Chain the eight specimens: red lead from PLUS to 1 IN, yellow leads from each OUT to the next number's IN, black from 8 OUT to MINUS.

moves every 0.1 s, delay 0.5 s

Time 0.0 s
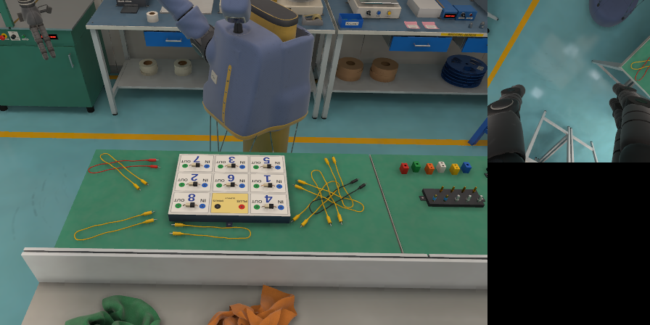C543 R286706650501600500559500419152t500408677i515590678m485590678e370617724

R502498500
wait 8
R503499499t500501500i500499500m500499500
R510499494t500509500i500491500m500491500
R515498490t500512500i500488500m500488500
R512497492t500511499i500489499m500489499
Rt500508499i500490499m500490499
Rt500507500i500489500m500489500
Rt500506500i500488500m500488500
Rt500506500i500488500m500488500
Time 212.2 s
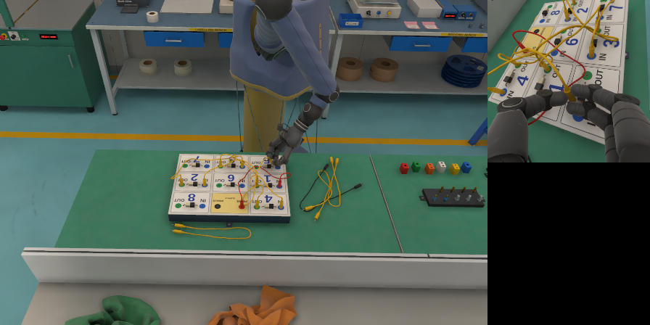C543 R536777545443575467479525594000t500487659i515512660m485507656e528619569

hold
hold
R499501500
R499503499t500502499m500500499
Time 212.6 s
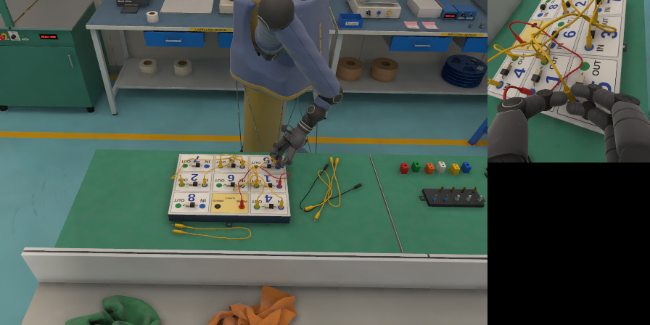C543 R540781547443576468479525595000t500487659i515512660m485507656e530625564

R501504500
R502503502
R502500503t500501499i500494496m500504503
R502499503
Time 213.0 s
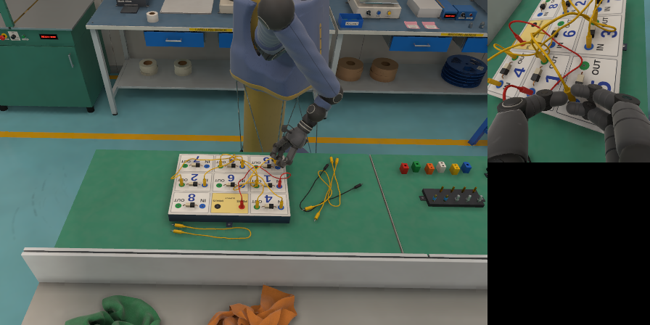C543 R540781547443576467479525595000t500487659i515512660m485507656e530625564

R503498503
R504497504t500503499
R505497505t500502499i500495497
R506498505t500503499
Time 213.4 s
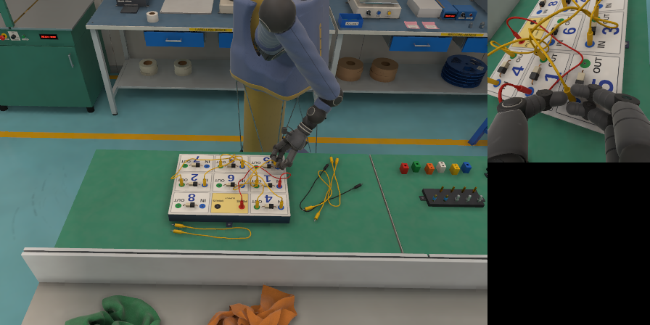C543 R540783547443575467479525595000t500487659i515512660m485507655e531627563

R506498505t500504498i500494496
R505498504t500503499i500494497
hold
Rt500504498
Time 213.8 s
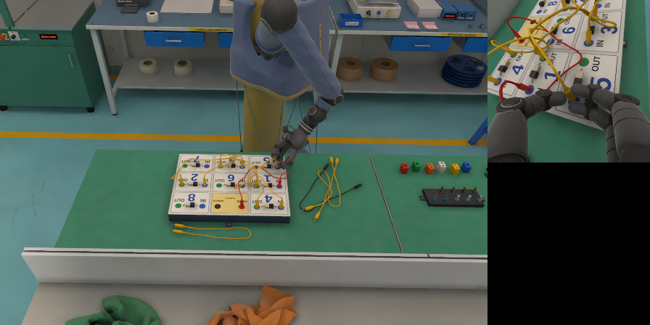C543 R541782548443575467479525595003t500486659i515512660m485510658e532627563

R500499502t500503498
hold
Rt500504498
R500498501500500499500t500505497
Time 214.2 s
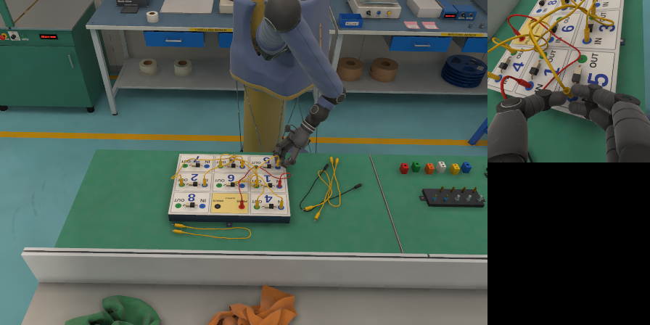C543 R543782549443575467479525594004t500485660i515512660m485510658e535626563

R500498501502500496500t500508496i500491495m500497499
R500499502504500493500t500510494i500490494m500496498
R499500502506500490500i500489494m500496498
R499501501506500489500t500511493i500488493m500496498
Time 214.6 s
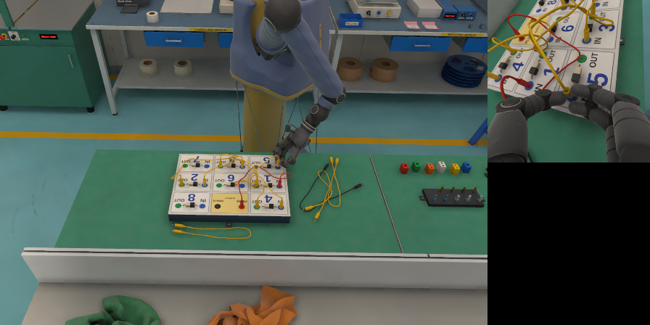C543 R543782550443575467479525595004t500485660i515512660m485510658e535626563

R500503501506500489500t500513492i500486492m500496498
R500505500505500491500t500515491i500485491m500495498
R500506500503500494500t500517489i500483490m500495497
R500506500t500518488i500481489m500495497
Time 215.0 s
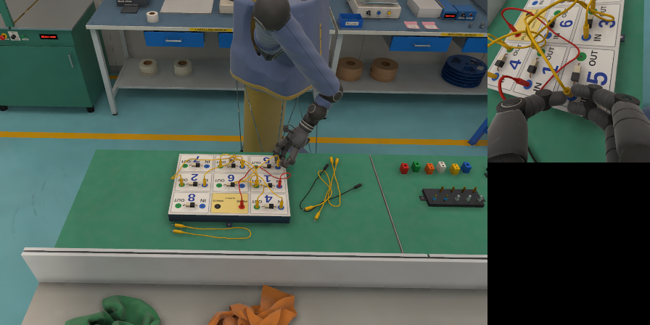C543 R543782550449581471480522596002t500485660i515512660m485508657e526626564

R500506501t500519487i500479487m500495497
R500506501i500478487m500496498
R500505501t500517489
hold
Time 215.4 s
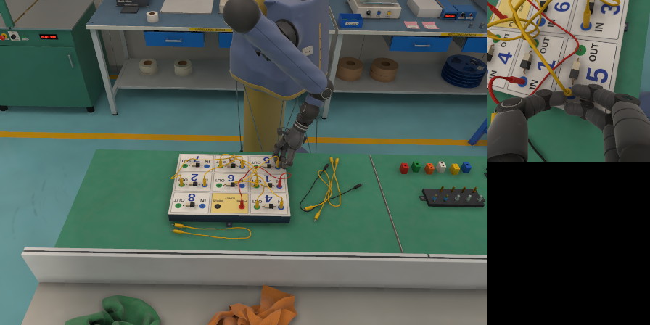C543 R543784550461589478483517597000t500486659i515513661m485503655e502629567

hold
hold
R500498502499500501500
R500493502499500502500
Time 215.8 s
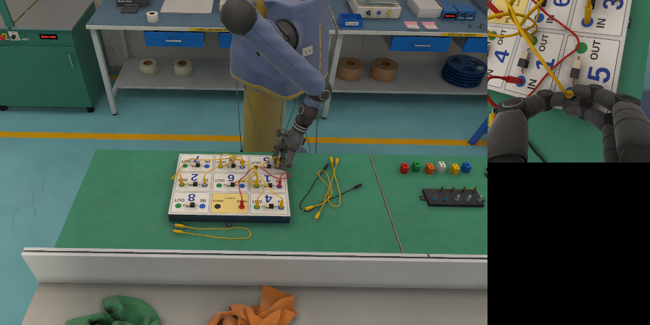C543 R543786549462590478484516597000t500488658i515513661m485501654e500631566

R499487502498500504500
R498480501496500506500t500518489i500475484m500494497
R494479499495500507500
R489484496495500508500
R485491493496500509500t500515491i500477486m500496498
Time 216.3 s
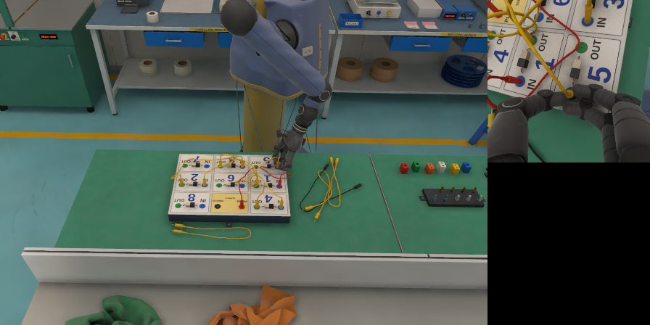C543 R543786549462590478483517597000t500488658i515514661m485501654e501631566

R485494492496500508500t500512494i500480488m500499500
R486495493496500506500t500508496i500482490m500502501
R487495495497500505500t500507497i500483490
R491495497498500504500
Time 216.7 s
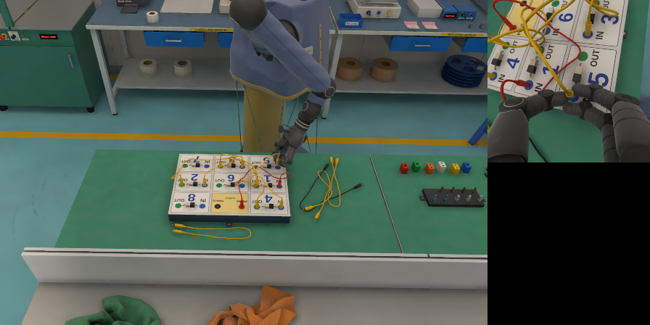C543 R542779548455585474482520596000t500489658i515513662m485501655e508625568

R495496499
R498498500499500501500
hold
hold
